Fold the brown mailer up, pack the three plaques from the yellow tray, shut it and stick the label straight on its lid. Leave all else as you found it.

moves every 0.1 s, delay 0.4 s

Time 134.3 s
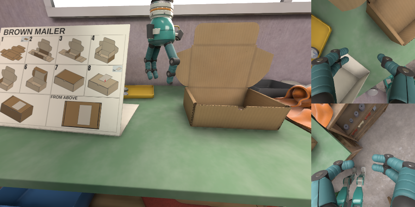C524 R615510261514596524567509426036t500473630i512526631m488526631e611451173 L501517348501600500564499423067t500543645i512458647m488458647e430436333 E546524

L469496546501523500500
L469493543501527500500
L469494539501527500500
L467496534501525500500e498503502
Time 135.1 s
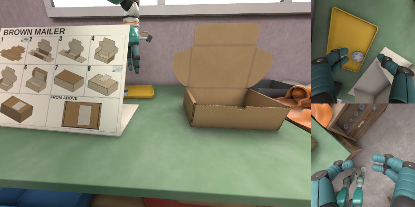C524 R615511261514596524567508426036t500473630i512526631m488526631e611451173 L474516387501600500526500403067t500543645i512458647m488458647e424442333 E546524

L488500510
L497500502
L500499500500500501500
hold
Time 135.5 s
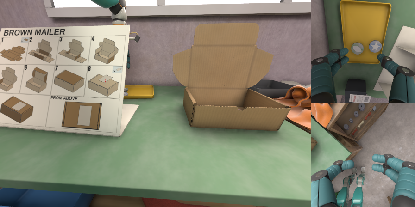C524 R615511261514596524567508426036t500473630i512526631m488526631e611451173 L459516399500600500498500400067t500543645i512458647m488458647e424445334 E546524

hold
L499513501500488500500
L498524502500476500500
L496529502500471500500
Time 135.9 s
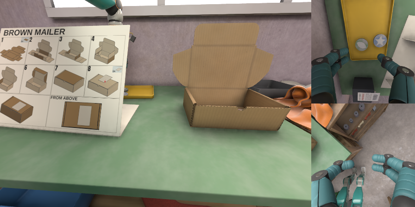C524 R615511261514596524567508426036t500473630i512526631m488526631e611451173 L457516400500600500494500400067t500543645i512458647m488458647e425445335 E546524

L496528502500471500500e505506503
L497529502500474500500
L498528502500479500500
L498529501500488500500
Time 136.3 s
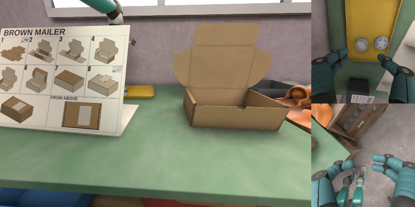C524 R615511261514596524567508426036t500473630i512526631m488526631e611451173 L457521401500600500511500401067t500543645i512458647m488458647e425447335 E546524

L499528500
L500524500
L500518500
L501510500
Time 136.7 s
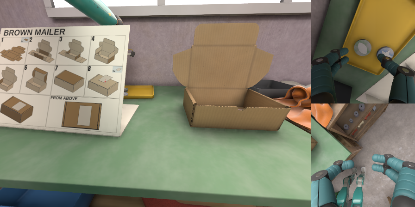C524 R615511261514596524567508426036t500473630i512526631m488526631e611451173 L455535402500600500550500413067t500543645i512458647m488458647e429452337 E546524

hold
L500501500500500500500
hold
Lt500496500i500504500m500504500
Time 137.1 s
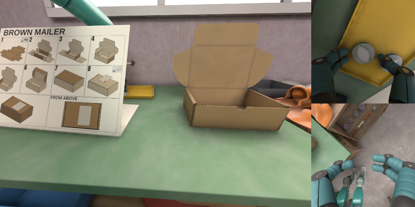C524 R615511261514596524567508426036t500473630i512526631m488526631e611451173 L455544402500600500551500414067t500543645i512459646m488458646e430455338 E546524

Lt500488500i500512500m500512500
Lt500488500i500512500m500512500
Lt500488500i500512500m500512500
Lt500499500i500501500m500499500
Lt500495498i500504499m500501499
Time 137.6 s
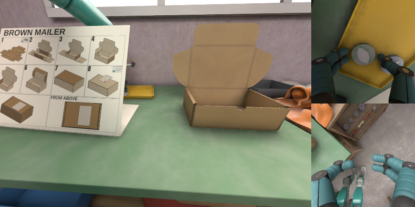C524 R615511261514596524567508426036t500473630i512526631m488526631e611451173 L455544402500600500551500414066t500542645i512459646m488458646e430455338 E546524

Lt500491497i500507498m500504499
Lt500489497i500509498m500506499
Lt500489498i500511499m500508499
hold
